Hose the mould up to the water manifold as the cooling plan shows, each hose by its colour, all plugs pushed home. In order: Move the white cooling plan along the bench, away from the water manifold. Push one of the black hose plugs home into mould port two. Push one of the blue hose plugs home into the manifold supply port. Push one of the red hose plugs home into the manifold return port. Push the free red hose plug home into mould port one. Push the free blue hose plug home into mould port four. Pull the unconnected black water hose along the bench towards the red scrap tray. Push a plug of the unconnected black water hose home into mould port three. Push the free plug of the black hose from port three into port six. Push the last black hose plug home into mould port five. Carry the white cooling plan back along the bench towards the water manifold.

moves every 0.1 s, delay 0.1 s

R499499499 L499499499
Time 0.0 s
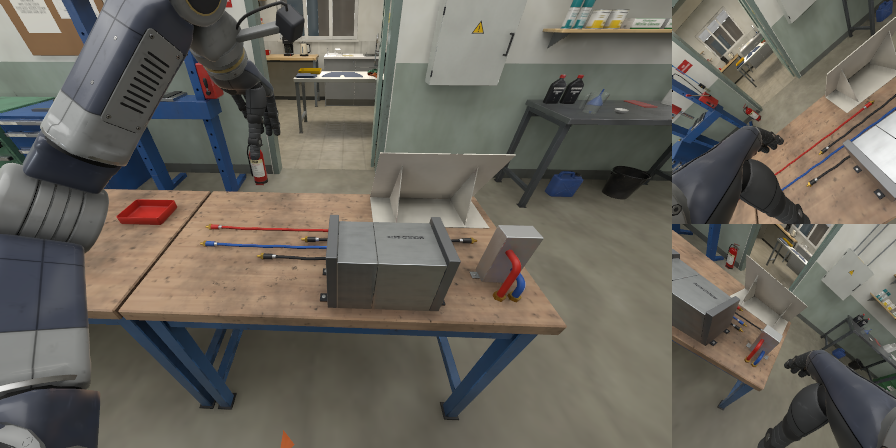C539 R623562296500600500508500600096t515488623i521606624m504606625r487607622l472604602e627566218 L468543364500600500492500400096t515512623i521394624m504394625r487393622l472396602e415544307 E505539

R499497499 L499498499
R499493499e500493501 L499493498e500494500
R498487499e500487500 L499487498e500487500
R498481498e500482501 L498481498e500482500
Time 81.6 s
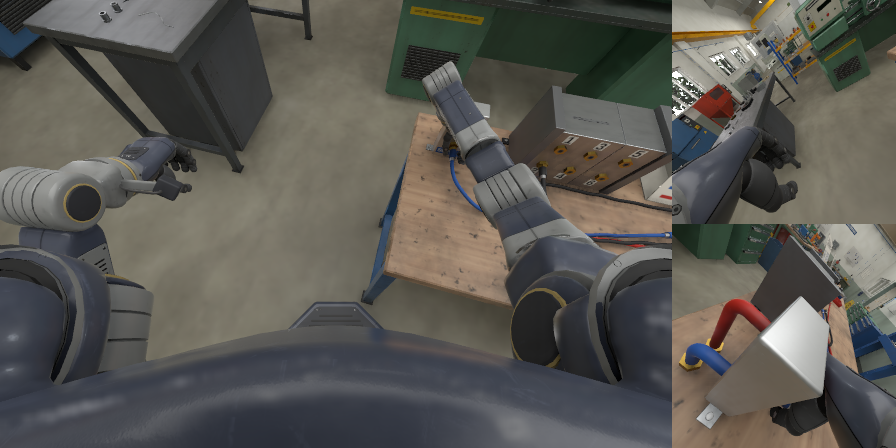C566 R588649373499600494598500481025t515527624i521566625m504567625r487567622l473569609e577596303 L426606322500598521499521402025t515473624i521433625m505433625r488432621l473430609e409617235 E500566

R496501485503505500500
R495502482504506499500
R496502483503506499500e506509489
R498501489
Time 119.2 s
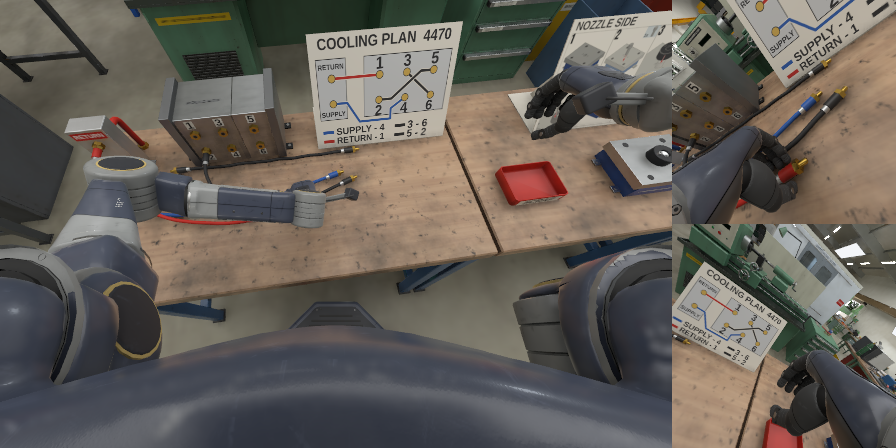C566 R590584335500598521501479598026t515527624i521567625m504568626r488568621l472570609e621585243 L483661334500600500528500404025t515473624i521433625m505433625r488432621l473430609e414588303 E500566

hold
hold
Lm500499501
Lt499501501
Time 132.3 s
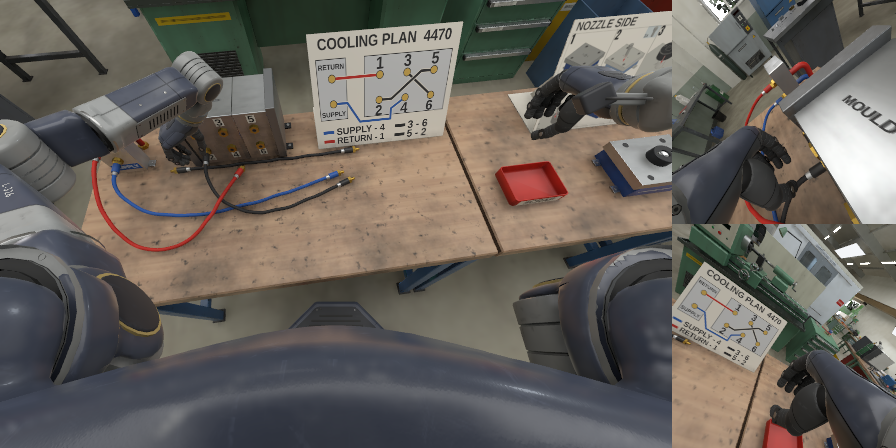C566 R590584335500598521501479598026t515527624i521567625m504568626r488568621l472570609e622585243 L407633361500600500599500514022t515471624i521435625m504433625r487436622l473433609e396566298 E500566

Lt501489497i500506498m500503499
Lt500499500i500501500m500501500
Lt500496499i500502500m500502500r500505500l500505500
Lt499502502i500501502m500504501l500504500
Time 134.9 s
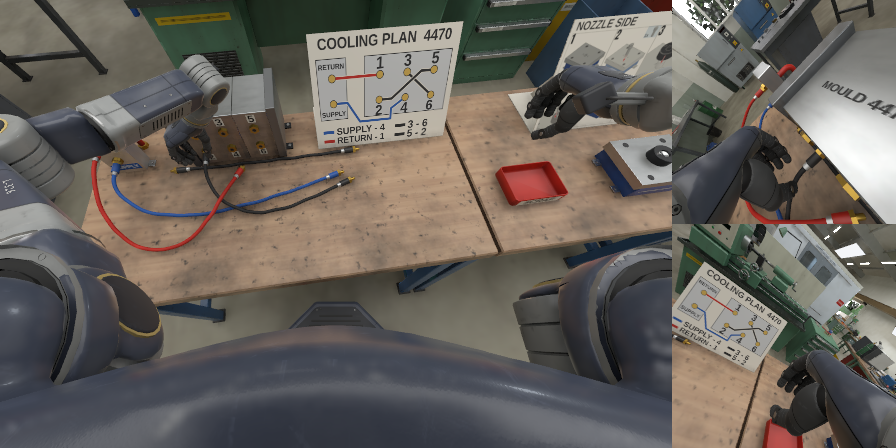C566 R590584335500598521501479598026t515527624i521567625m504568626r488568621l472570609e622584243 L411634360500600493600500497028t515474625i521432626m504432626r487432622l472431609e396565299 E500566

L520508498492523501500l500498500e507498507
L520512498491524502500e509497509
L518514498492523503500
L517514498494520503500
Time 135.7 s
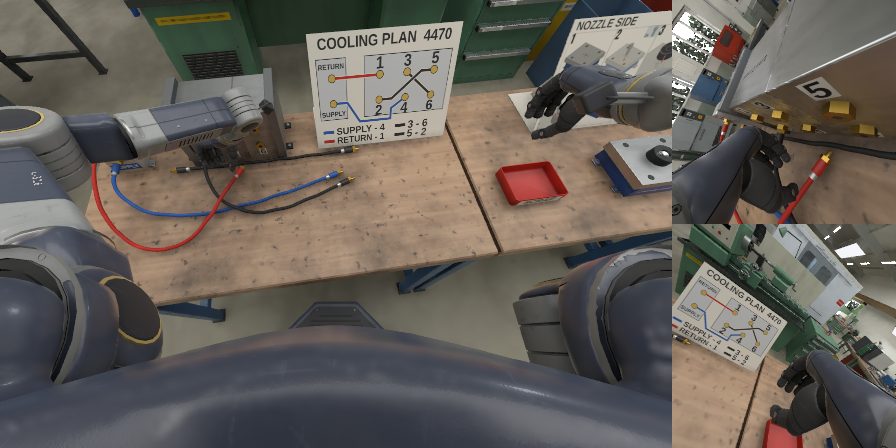C566 R590584335500598521501479598026t515527624i521567625m504568626r488568621l472570609e622584243 L424643359484596477581500441030t515476624i521431625m504431626r487430622l472429609e401565303 E500566

hold
L500500498500501500500
hold
hold
L500506502
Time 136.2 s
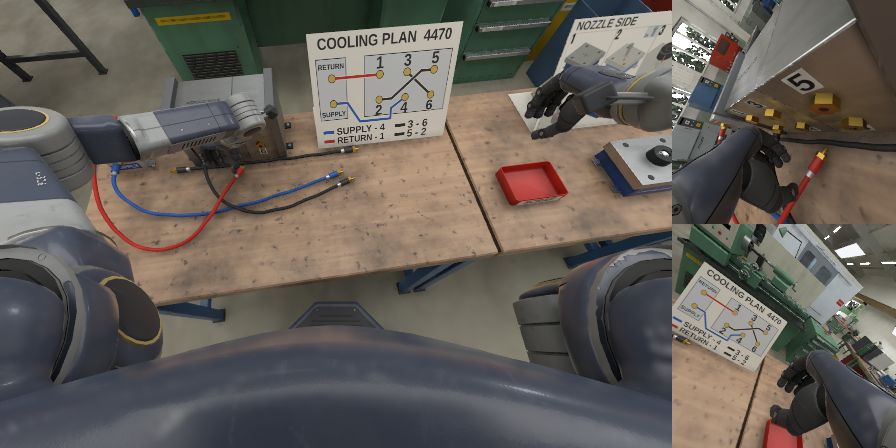C566 R590584335500598521501479598026t515527624i521567625m504568626r488568621l472570609e622584243 L425644359482596477579500438030t515476624i521431625m504431626r487430622l472429609e402566304 E500566

L501513504501499499500
L501519505e508508504
L501522505502499499500
L501522503
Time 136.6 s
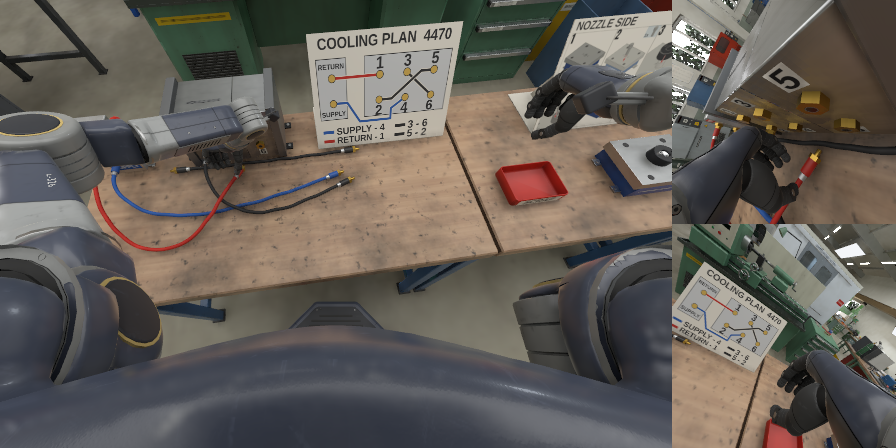C566 R590584335500598521501479598026t515527624i521567625m504568626r488568621l472570609e622584243 L426650361483596478579500439030t515476624i521431625m504431626r487430622l472429609e404569305 E500566

L500518500501500499500
L499512499
L499507499
L500504499
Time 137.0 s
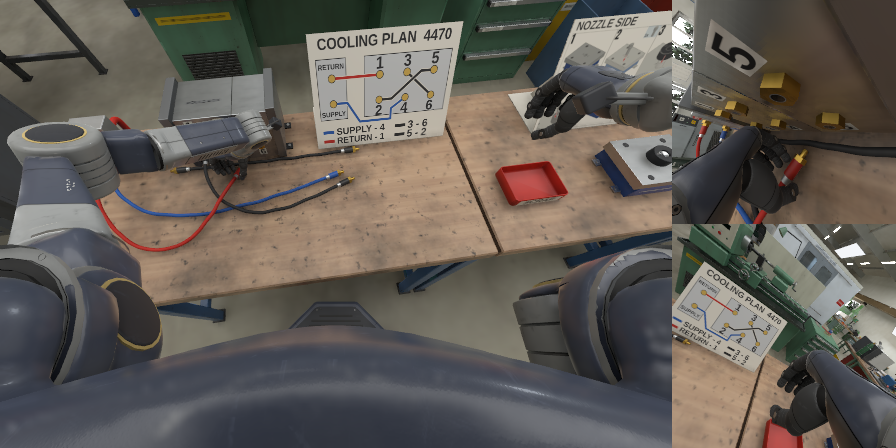C566 R590584335500598521501479598026t515527624i521567625m504568626r488568621l472570609e621584243 L426658362484596479579500439030t515476624i521431625m504431626r487430622l472429609e406573305 E500566

hold
hold
hold
L499499500
L500499501t500495500i500504500m500505500r500505500l500504500
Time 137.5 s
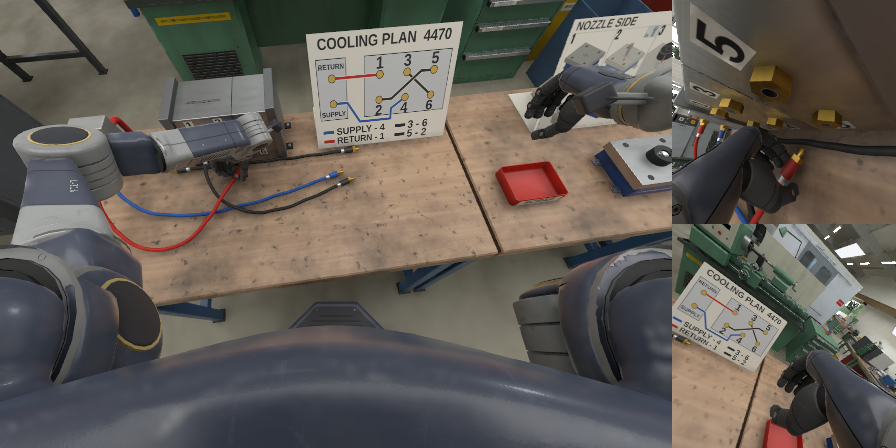C566 R590584335500598521501479598026t515527624i521567625m504568626r488568621l472570609e622584243 L426659362484596479579500439030t515476624i521431625m504431626r487430622l472429609e406574305 E500566

Li500505500l500505500
Lt500495500i500505500m500506500r500505500l500505500
L499500499t500495500i500505500m500506500r500505500l500505500
Lt500501500i500501500m500506500r500505500l500505500
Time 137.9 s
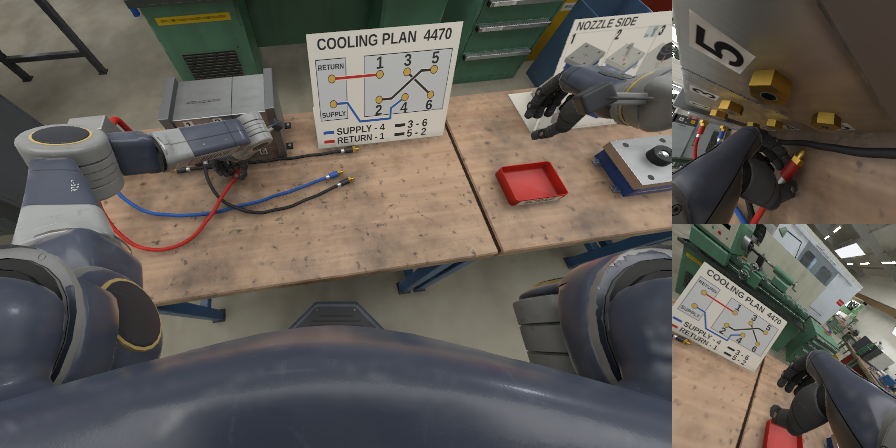C566 R590584335500598521501479598026t515527624i521567625m504568626r488568621l472570609e622584243 L426659362484596479579500439021t515472625i521435626m504436626r487435622l472433609e407574305 E500566

Lt500501500m500506500r500506500l500505500
Lm500506500r500506500l500505500
Lm500506500r500506500l501505500
Lt500494499i500503499m500501499l501504500
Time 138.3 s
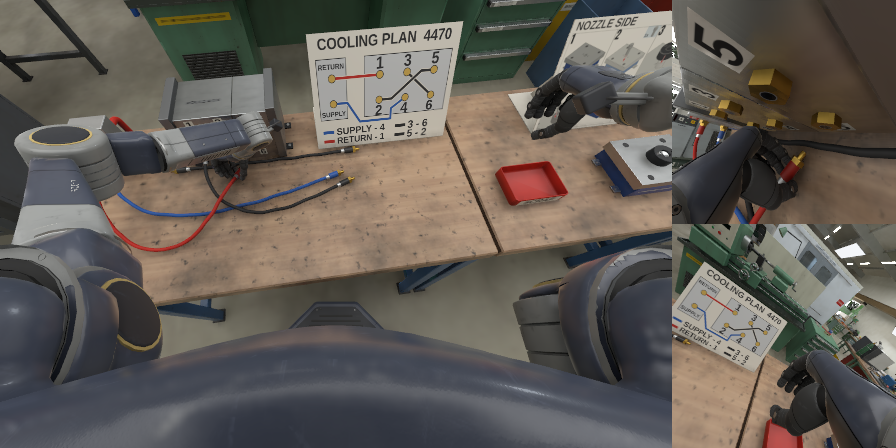C566 R590584335500598521501479598026t515527624i521567625m504568626r488568621l472570609e622584243 L426659362484596479579500439018t515473625i521436626m504443626r487442622l472440609e407574305 E500566

Lt501484496i500507498m500502498
Lt502476493i499511497m500504497
Lt502477492i499512496m500507496
Li499513496m501510496r500501500l500502500
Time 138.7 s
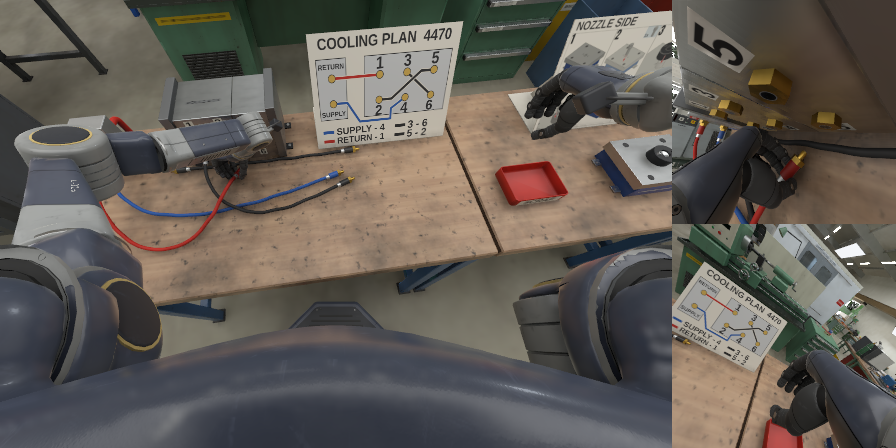C566 R590584335500598521501479598026t515527624i521567625m504568626r488568621l472570609e622584243 L426659362484596479579500439012t516467624i521438625m504443626r487446622l473444609e407574305 E500566

Lt501486494m501506498r500502500
Lt501492497l500502500
Lt501491497i500507498m500502500r500502500l500502500
L500498499t500497499i500504499m500501500
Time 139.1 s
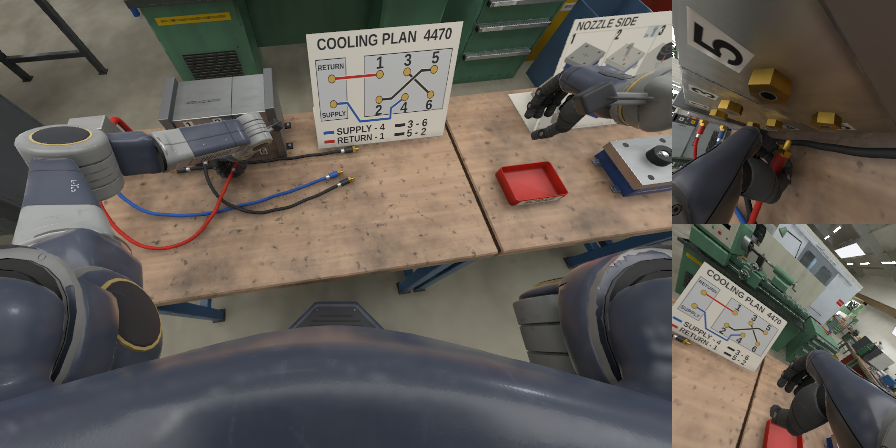C566 R590584335500598521501479598026t515527624i521567625m504568626r488568621l472570609e622584243 L426659362484596479579500439000t517454620i520445623m505451623r487447622l473445609e407574305 E500566

L500493496t499502501i500502500r500502500l500502500
L500486493i500503500m500501500l500502500
L499478491500499500500e492486498
L498470490501497500500t500499500r500501500e490483497
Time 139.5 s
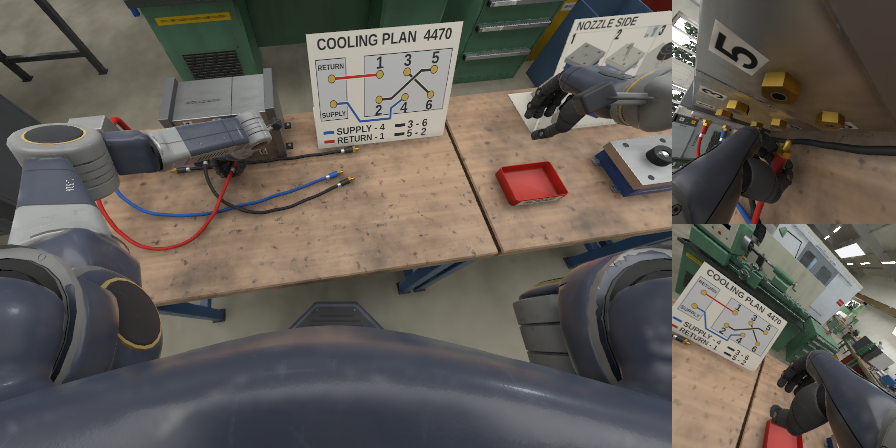C566 R590584335500598521501479598026t515527624i521567625m504568626r488568621l472570609e622584243 L426656361484596479579500439000t516457621i521445624m504451624r487450622l473448609e405573304 E500566

L494462491502493499500t500498500e487479495
L488457492503489498500t500496499i500503499m500501500
L483456491504485497500t500494498i500504498m500502499r500501500l500501500
L480461489505482497500t500492497i499506498m500503499
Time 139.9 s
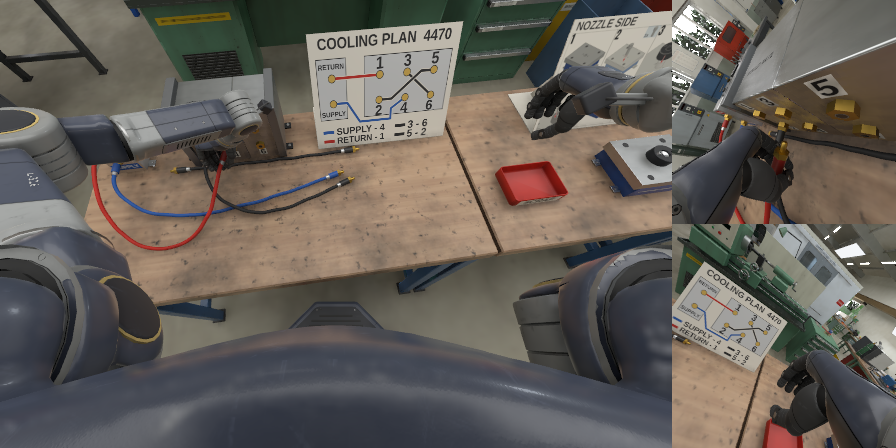C566 R590584335500598521501479598026t515527624i521567625m504568626r488568621l472570609e621585243 L424641358487597481585501447000t516457622i521446625m504451624r487450622l473449609e399564302 E500566

L478476488506480497500t500490496i499507498e486493487
L477492488506479498500t501488495i499508497m500503499e489498489
L479499490506479498500t501486494i500509496m500504498r501502499l500501500
L482500491506481499500
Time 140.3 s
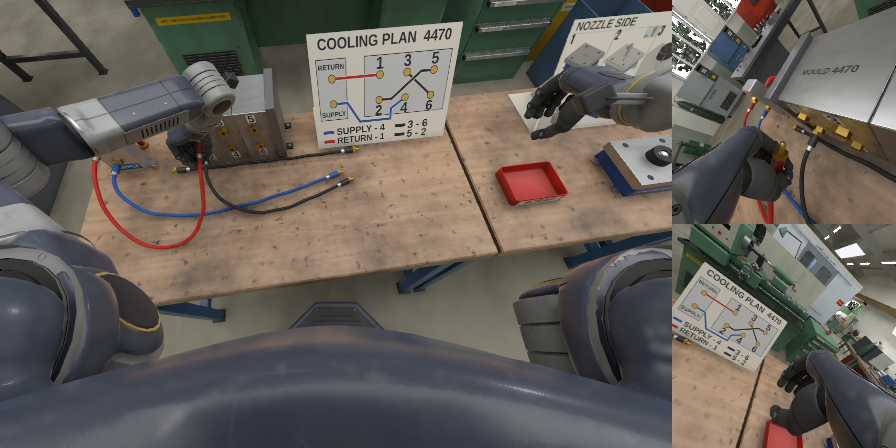C566 R590584335500598521501479598026t515527624i521567625m504568626r488568621l472570609e622584243 L415630354496599488597500474000t516456622i521446625m504453624r487450622l472450609e392561296 E500566

L486500492505484500500t501489496i500507497m500503499
L490500493504488500500t500496499i499504499m500501500
L493500495503491500500t500498499i499503499r500503499
L495500497501494500500t500497499i499504499
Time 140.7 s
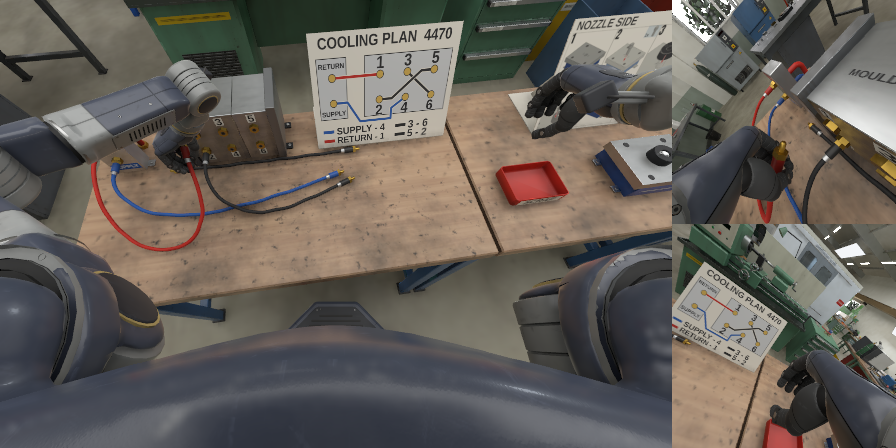C566 R590583335500598521501479598026t515527624i521567625m504568626r488568621l472570609e622584243 L409630351500600495600500498000t516456622i521446625m504454624r488450622l472451609e390563292 E500566

hold
hold
L500499499501500500500
hold
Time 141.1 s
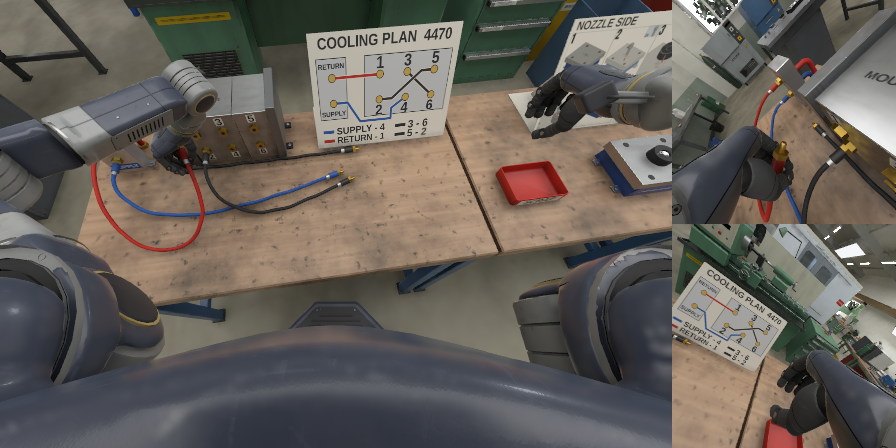C566 R590583335500598521501479598026t515527624i521567625m504568626r488568621l472570609e622584243 L408630350500600496600500504000t516457622i521446625m504453624r487451622l472451609e389564292 E500566

hold
L506501495500503500500
L513503491500507500500
L520506487500511500500e499501498
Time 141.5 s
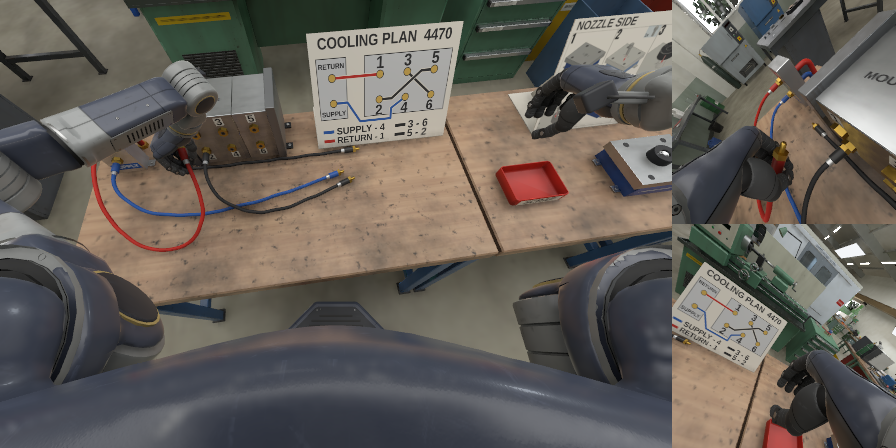C566 R590583335500598521501479598026t515527624i521567625m504568626r488568621l472570609e622584243 L408630350500600497600500503000t516457622i521446625m504453624r487451622l472451609e389564291 E500566

L526508483500515500500e499501498
L534510478501519500500e500503499
L541512474501522499500e502506501
L546513472500525499500e505506505
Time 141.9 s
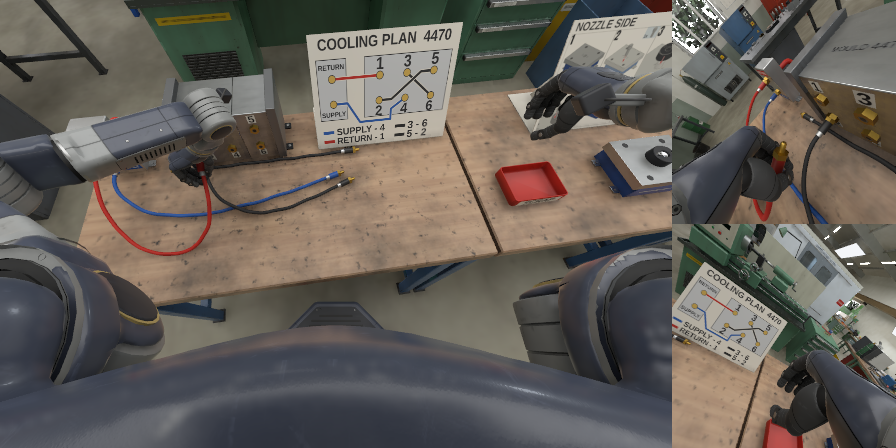C566 R590584335500598521501479598026t515527624i521567625m504568626r488568621l472570609e622585243 L420634343499600498598500480000t516457622i521446625m504454624r487451622l472451609e389565290 E500566

L548514470500527499500e509506509
L550516470501527499500e512508513
L549516470501527499500e517510516
L545517472500525499500e519511517
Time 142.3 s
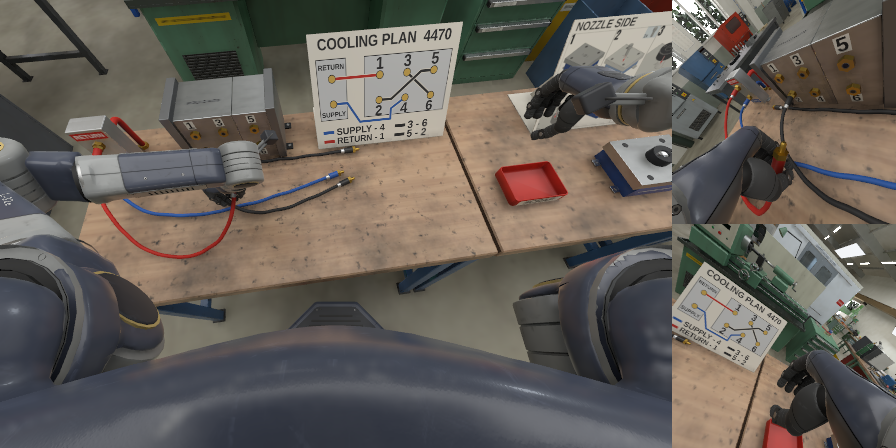C566 R590584335500598521501479598026t515527624i521567625m504568626r488568621l472570609e622585243 L438640332499600498586500448000t516457622i521446625m504454624r487451622l472451609e392568294 E500566

L539517475500522499500e520511516
L532517480500519499500
L525515484500515499500
L517512488500510499500
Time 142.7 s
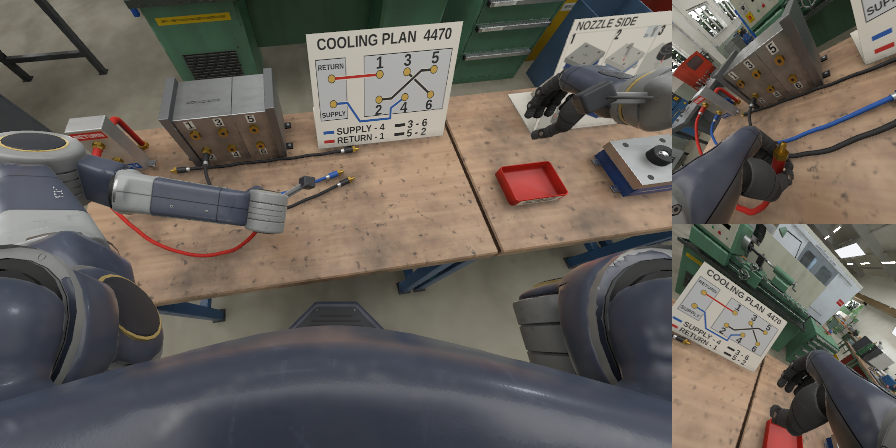C566 R590584335500598521501479598026t515527624i521567625m504568626r488568621l472570609e621584243 L458648320500600499559500419000t516457622i521446625m504454624r487451622l472451609e400573301 E500566

L511508492500506499500
L504509496500503500500
L501511498
L499513499e504504501
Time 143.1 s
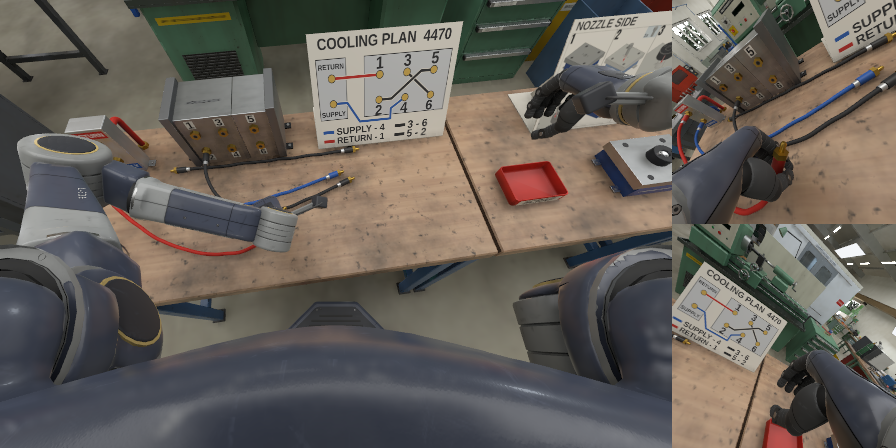C566 R590584335500598521501479598026t515527624i521567625m504568626r488568621l472570609e621584243 L464653317500600499550499413000t516457622i521446625m504454624r487451622l472451609e404576303 E500566

L499513499
L499513499
L499512499501500500500
L499507499t499501500i500500499m500495501r500496500l499496501
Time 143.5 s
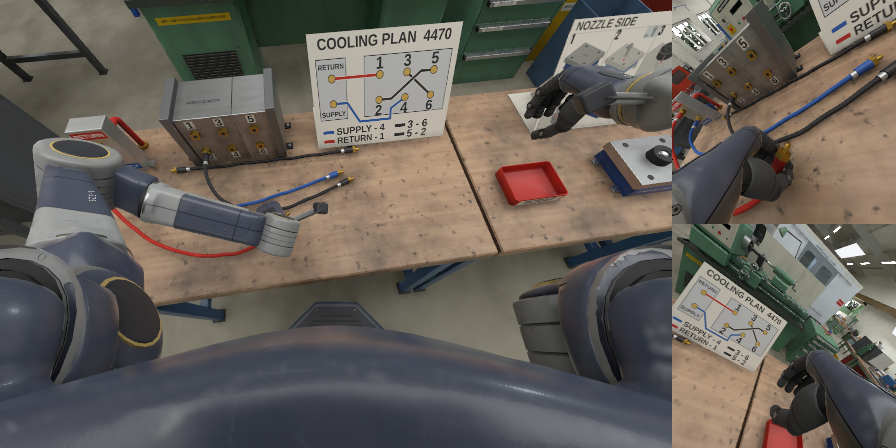C566 R590584335500598521501479598026t515527624i521567625m504568626r488568621l472570609e621585243 L464659317500600499550499413000t516457622i521446625m504454624r487452622l472451609e406579303 E500566

Lt499510502i500492501m499486502r500488501l498487501
Lt499516502i500488501m499482501r500485500l500481500
Lt499515502i500489501m501485501r500483500l501484499
Lt500508501i500492500m501492500r501488498l502490499
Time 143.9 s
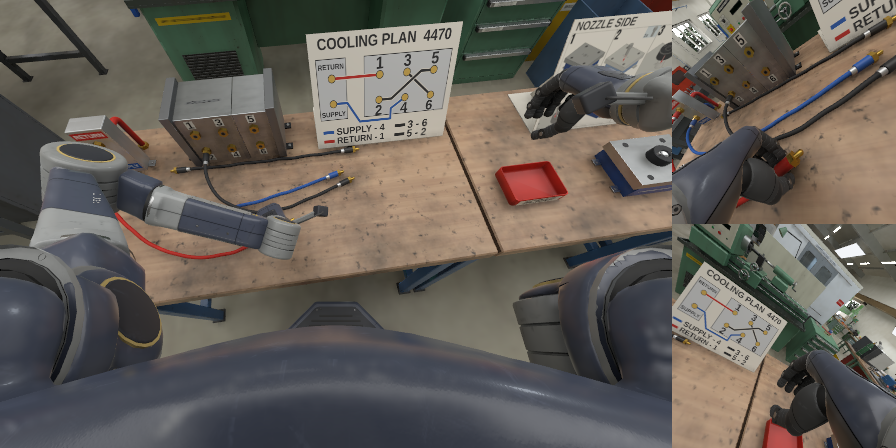C566 R590584335500598521501479598026t515527624i521567625m504568626r488568621l472570609e621585243 L464661317500600500550500413005t515462623i521441625m503444625r487444623l471442610e406580302 E500566

Lt500503500r500494499l501496499
Li500499500r500500499l500499500
Lr500502501l499501500
hold
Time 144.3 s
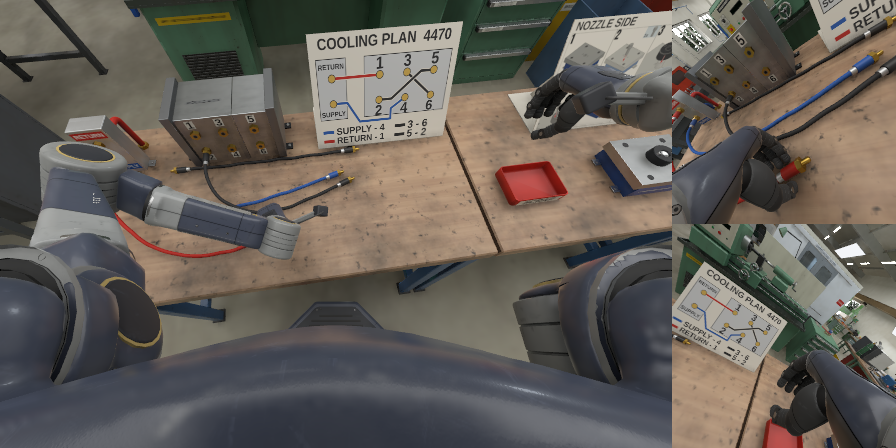C566 R590584335500598521501479598026t515527624i521567625m504568626r488568621l472570609e621585243 L464661317500600500550500413026t515473624i521432625m504433625r487430621l473429609e406580302 E500566

hold
hold
hold
hold
